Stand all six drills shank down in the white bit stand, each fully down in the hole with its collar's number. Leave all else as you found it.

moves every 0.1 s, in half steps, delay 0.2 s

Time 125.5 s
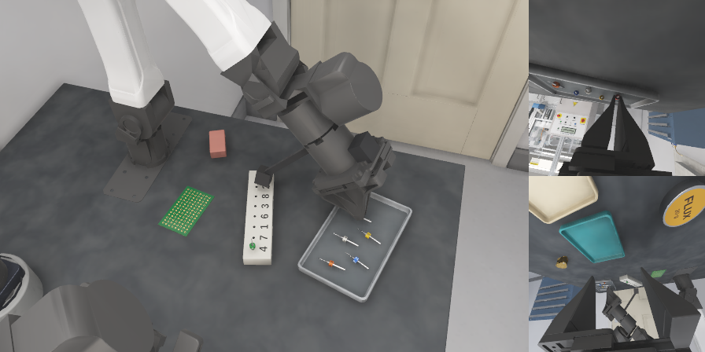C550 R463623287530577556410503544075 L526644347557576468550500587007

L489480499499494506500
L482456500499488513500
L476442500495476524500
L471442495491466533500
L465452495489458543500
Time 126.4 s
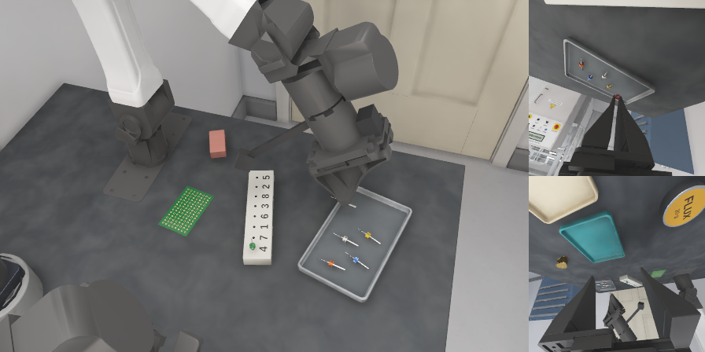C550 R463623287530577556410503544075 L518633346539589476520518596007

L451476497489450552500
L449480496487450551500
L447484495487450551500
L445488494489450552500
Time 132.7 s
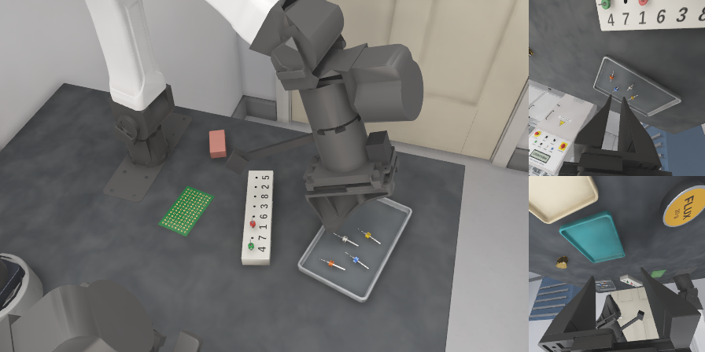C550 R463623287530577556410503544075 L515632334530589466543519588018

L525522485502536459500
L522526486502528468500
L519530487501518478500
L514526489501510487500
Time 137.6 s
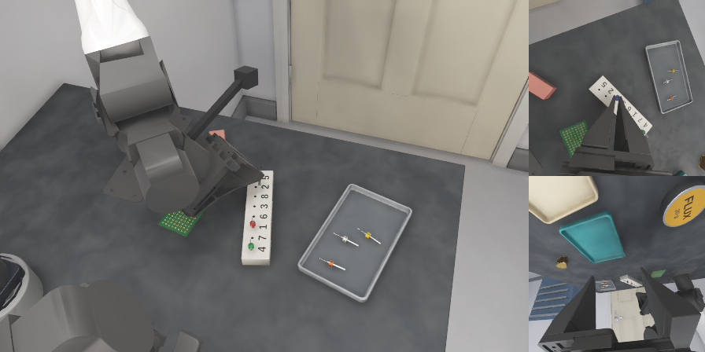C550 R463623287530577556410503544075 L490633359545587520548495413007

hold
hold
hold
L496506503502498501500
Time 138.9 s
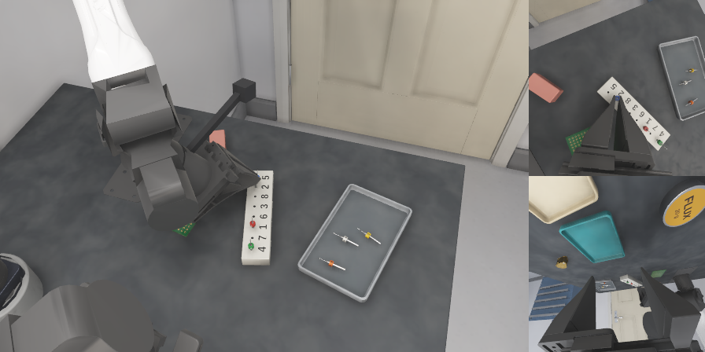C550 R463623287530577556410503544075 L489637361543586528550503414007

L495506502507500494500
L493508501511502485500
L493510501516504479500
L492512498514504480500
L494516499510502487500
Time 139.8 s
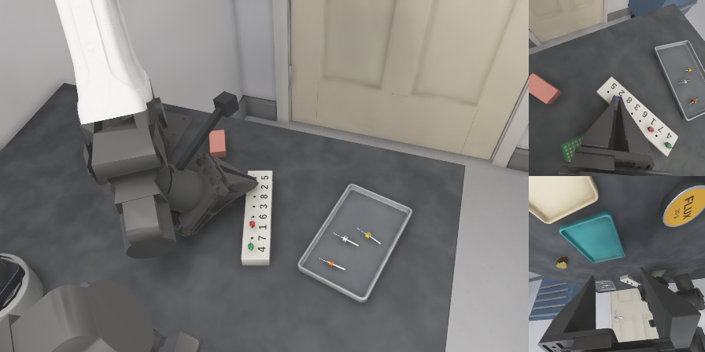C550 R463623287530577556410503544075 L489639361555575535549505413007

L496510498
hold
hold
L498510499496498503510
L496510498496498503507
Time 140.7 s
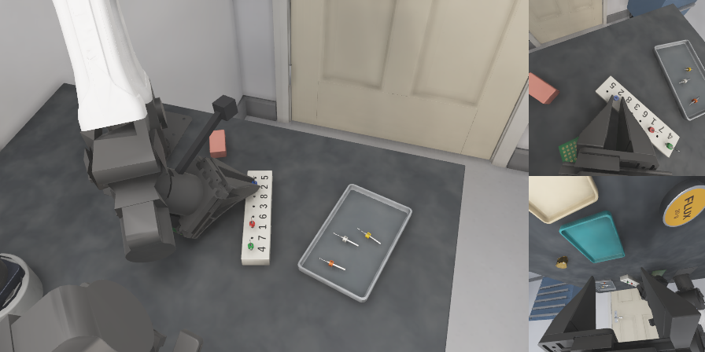C550 R463623287530577556410503544075 L489640361556575536548505413014

L481460484492494503500
L489450475482484500500
L500454471470470499500
L509464467461460499500
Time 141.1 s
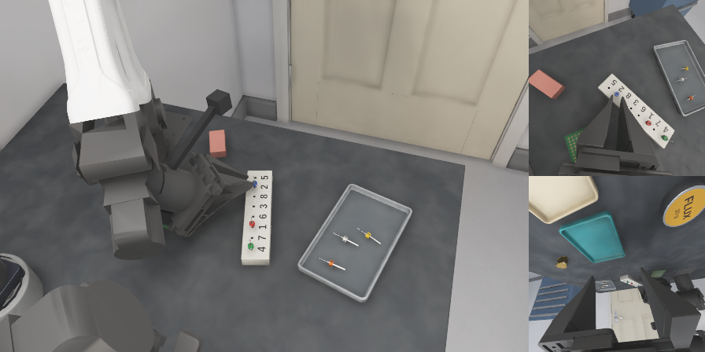C550 R463623287530577556410503544075 L487634359554577535552503414014

L518476466453452500504
L525484465450450499500
L528488464448448498500
L528490463448448498500
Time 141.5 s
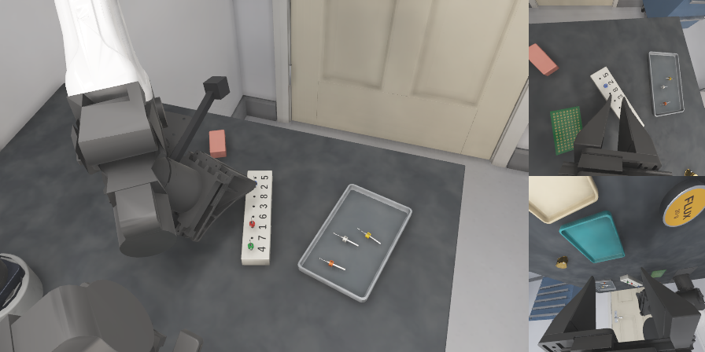C550 R463623287530577556410503544075 L489630353546584528572483433018

L528494463448448498500
L529496465450448499500
L531500466450448499500
L531500466450448499500
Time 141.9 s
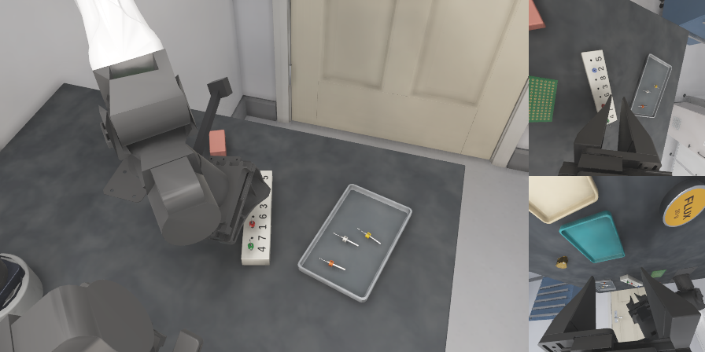C550 R463623287530577556410503544075 L494629348541590515587466465018

L531502466451448497500
L531504466451448497500
L531506466450448499500
L531508466448448498500
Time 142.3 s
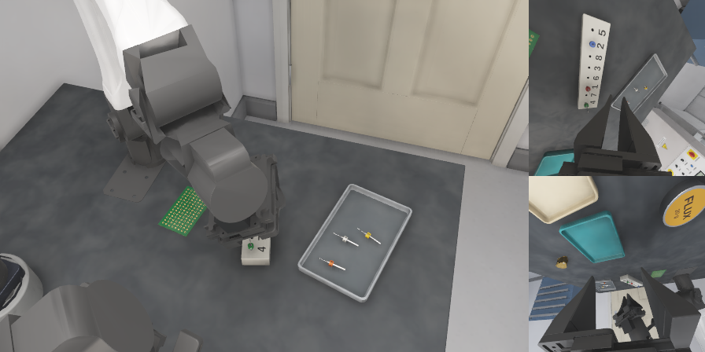C550 R463623287530577556410503544075 L499630342540591501591460505018

L530508468448448498500
L531510470448448498500
L530512474450448499500
L530514474450448499500
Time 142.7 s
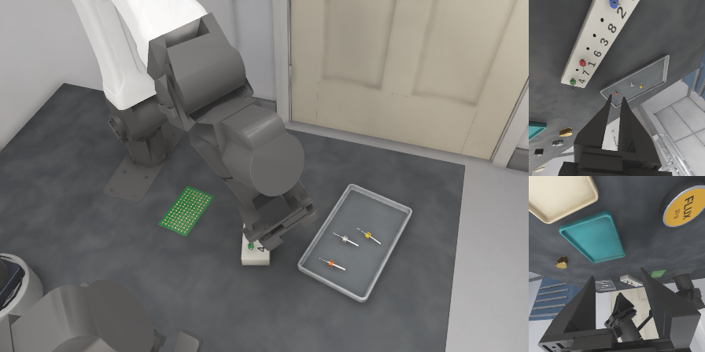C550 R463623287530577556410503544075 L504631337544589487583465543018

L527514475453450498500
L526516477453452498500
L524518478457454498500
L522520481461460499500
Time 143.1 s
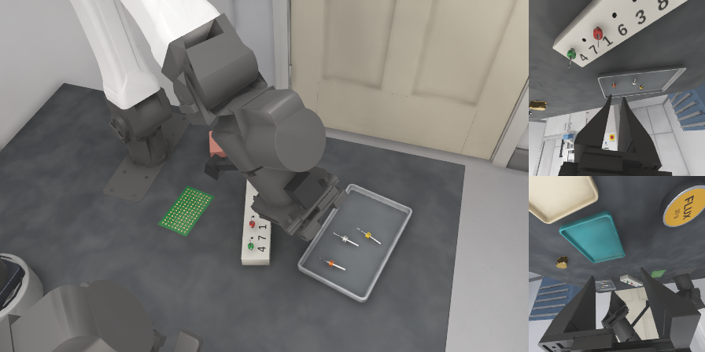C550 R463623287530577556410503544075 L509634333551583476565481574018

L519522482470470499500
L518530484480480500500
L514530489489488499500
L507522494
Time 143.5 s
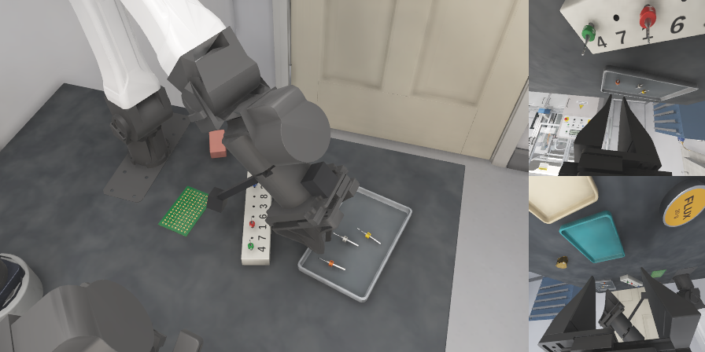C550 R463623287530577556410503544075 L513637329558577472549496587018

hold
hold
hold
L506516501501500503500
L511528501
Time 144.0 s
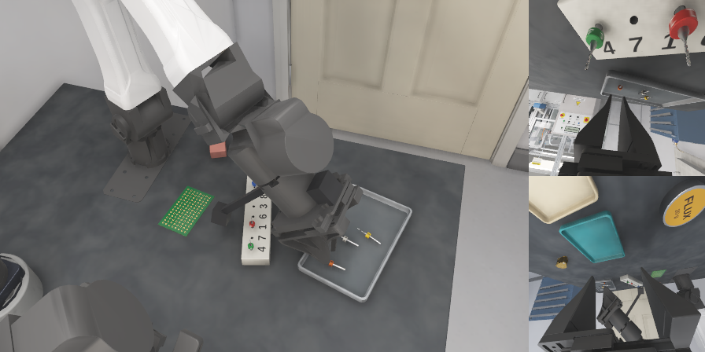C550 R463623287530577556410503544075 L513639329558576471547498588018

L511532501
L507526499
hold
L502508501
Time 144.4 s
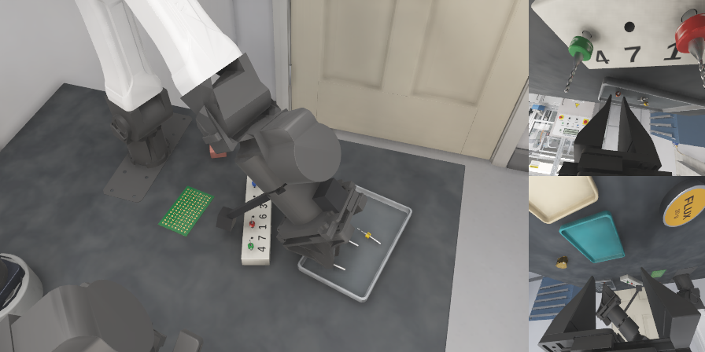C550 R463623287530577556410503544075 L515644328557577471547498588018

hold
hold
L499506502502500501496
L499508502
L501508503500500500486
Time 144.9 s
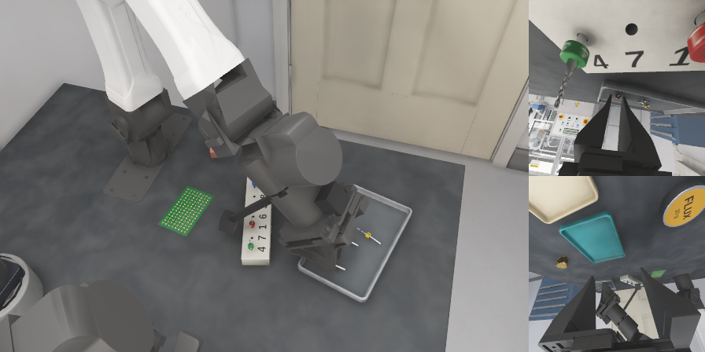C550 R463623287530577556410503544075 L515644328558576471547498588018

L501504503500500500500
hold
hold
L498500504501498503500
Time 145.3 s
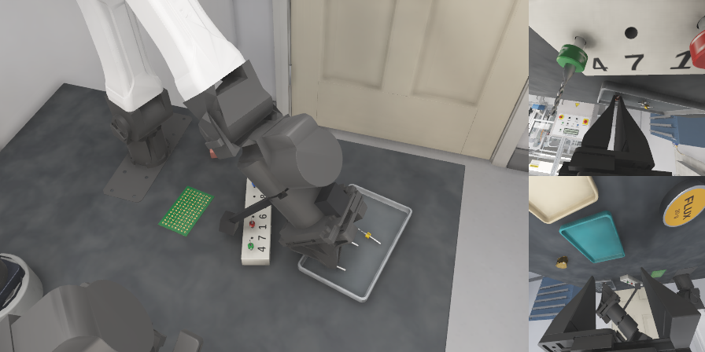C550 R463623287530577556410503544075 L515644328558576471547498588007

L493480510500494504500
L487458518496488509500
L485446524490476517500
L486448526484462526500
L484458530479454535500
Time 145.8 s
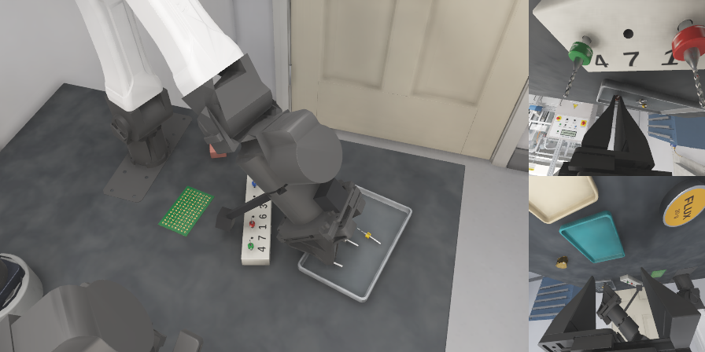C550 R463623287530577556410503544075 L514641330556578473543500590007

L478466534478448538500
L476470537477446540500
L474470537478446538500
L476474537478446538500
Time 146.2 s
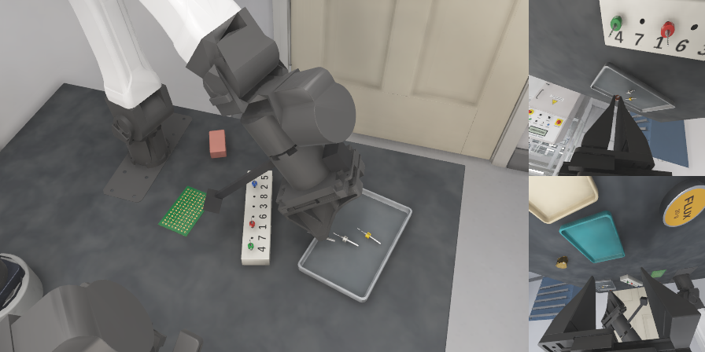C550 R463623287530577556410503544075 L510635336546586477515517597007

L475476539478446538500
L474480541477446540500
L472480542475444539500
L471482539475444539500
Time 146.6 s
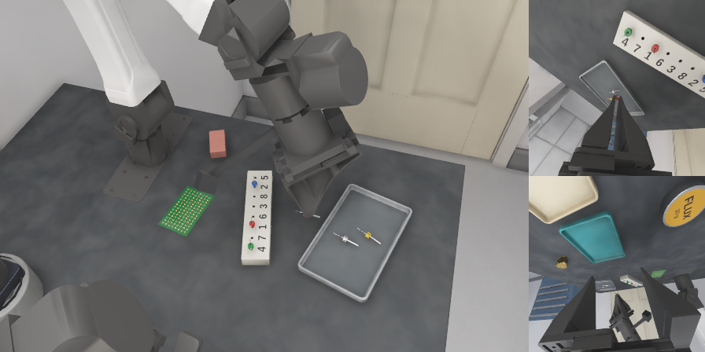C550 R463623287530577556410503544075 L505631343531593478474530592007

L471484539476446537500
L468490540477446540500
L467496542479446541500
L465498541478446543500
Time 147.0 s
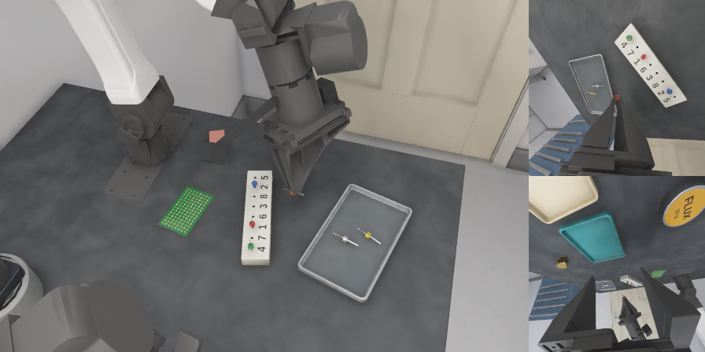C550 R463623287530577556410503544075 L501628349520594473444533576007

L465498541477446540500
L466500539478448538500
L467504538479450536500
L471508535480456533500
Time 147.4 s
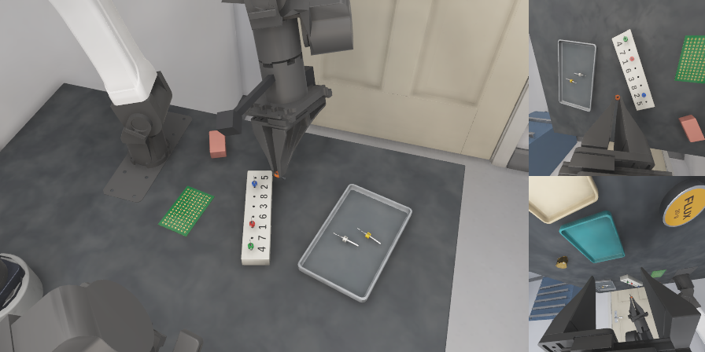C550 R463623287530577556410503544075 L495628356507593465416525549007

L472512531483462527500
L479522526488474521500
L482530520493484515500
L484532510496494514500
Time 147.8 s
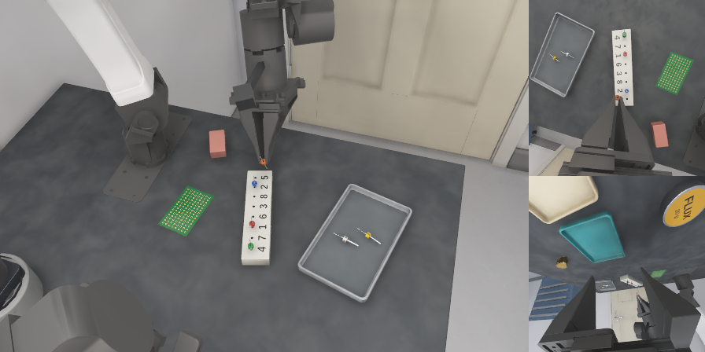C550 R463623287530577556410503544075 L490629362501590455404513524007

L487526500496498514500
L491516496
L496508498497500505500
hold
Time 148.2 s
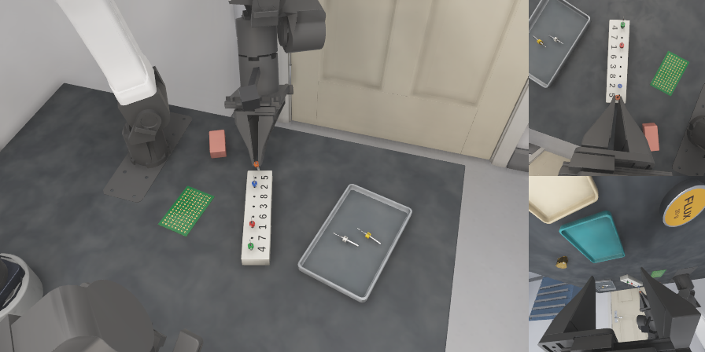C550 R463623287530577556410503544075 L488634363496588453402506520007

hold
L501504498498498504500
L499508497499498506500
L497508496498498508500
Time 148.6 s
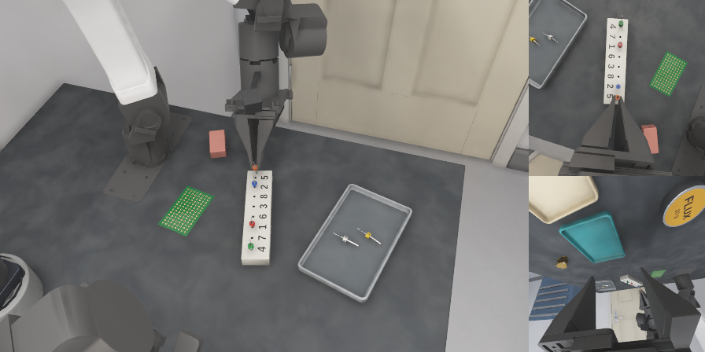C550 R463623287530577556410503544075 L487635363495588453402504519007

L498508499499498506500
L498508499499500506500
L497506496
L495508497499500506500
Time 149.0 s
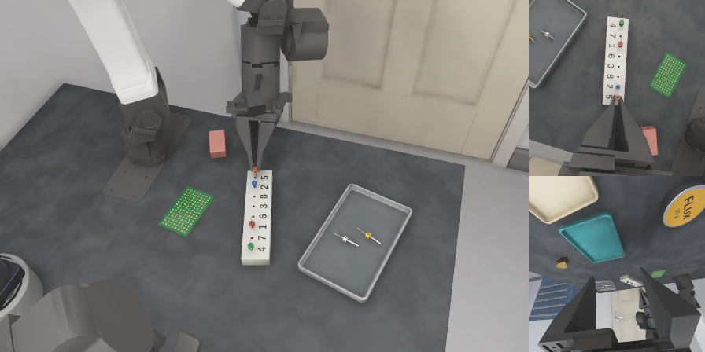C550 R463623287530577556410503544075 L487636363492587452402501518007

L493512497499502506500
L495512497499502506500
hold
hold
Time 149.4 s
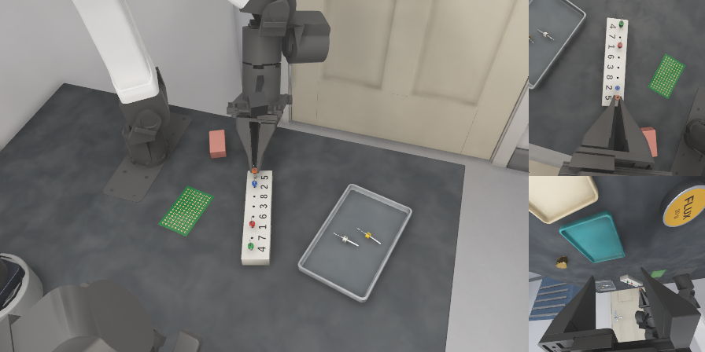C550 R463623287530577556410503544075 L487636362490586450402499519007

L496510503488502501500
L497510505478502501500
L497512505470502499500
L497514505472504498500
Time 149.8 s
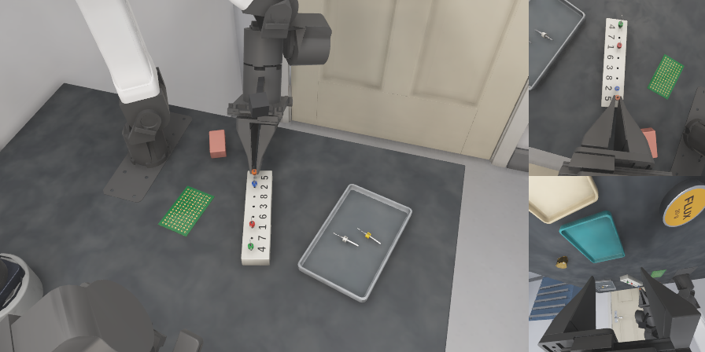C550 R463623287530577556410503544075 L487636362489584447402499519007

L497518505481504498500
L497522505
L498522504
L498524504
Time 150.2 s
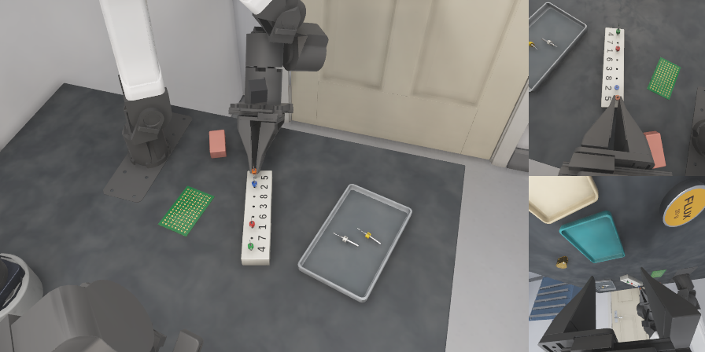C550 R463623287530577556410503544075 L487637363490574434402504519007

hold
hold
L498522504504502500500
L499522502
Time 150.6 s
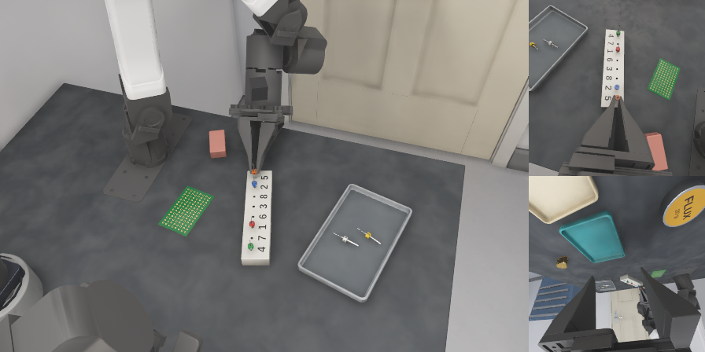C550 R463623287530577556410503544075 L487637363490573433402504518007

L501520503
hold
L501518503
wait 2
L500500500500500500500
hold
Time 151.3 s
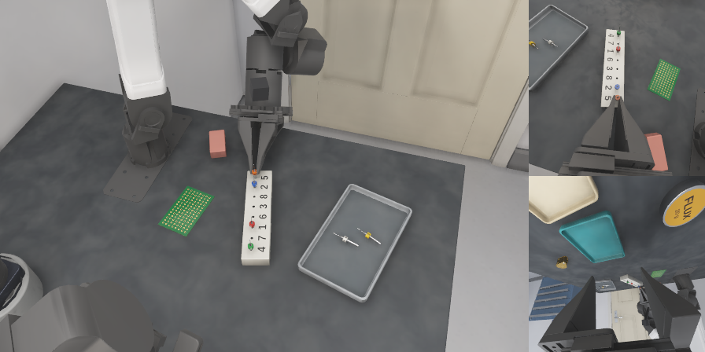C550 R463623287530577556410503544075 L487637363490573432402503517007

hold
hold
L500500500500500500500
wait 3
L500500500500500500510
L500500500500500500507
hold
hold
L501496503503502499500
